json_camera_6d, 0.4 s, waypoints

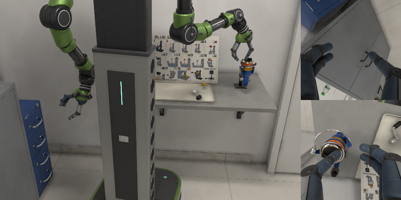R 497 -234 1736, 0 89 45, -99 7 -15, 39, tips 0 -30 146, 12 26 147, -12 26 147. L -428 54 1631, -70 66 28, 53 74 -42, 72, tips 0 45 145, 12 -44 146, -12 -44 146. Base. Camera 1567, 0 -89 -45
{"right": {"position": [0.497, -0.234, 1.736], "rotation": [0.164, 0.442, -0.882, -0.986, 0.074, -0.147], "gripper": 0.039, "thumb": [0.000, -0.030, 0.146], "index": [0.012, 0.026, 0.147], "middle": [-0.012, 0.026, 0.147]}, "left": {"position": [-0.428, 0.054, 1.631], "rotation": [0.483, 0.139, 0.865, 0.531, 0.738, -0.415], "gripper": 0.072, "thumb": [0.000, 0.045, 0.145], "index": [0.012, -0.044, 0.146], "middle": [-0.012, -0.044, 0.146]}, "base": [0.000, 0.000, 0.000]}

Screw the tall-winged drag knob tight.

{"right": {"position": [0.513, -0.248, 1.763], "rotation": [0.166, 0.442, -0.881, -0.986, 0.073, -0.149], "gripper": 0.034, "thumb": [0.000, -0.025, 0.146], "index": [0.012, 0.026, 0.146], "middle": [-0.012, 0.026, 0.147]}, "left": {"position": [-0.428, 0.054, 1.632], "rotation": [0.483, 0.139, 0.864, 0.531, 0.738, -0.416], "gripper": 0.073, "thumb": [0.000, 0.046, 0.145], "index": [0.012, -0.045, 0.146], "middle": [-0.012, -0.044, 0.146]}, "base": [0.000, 0.000, 0.000]}
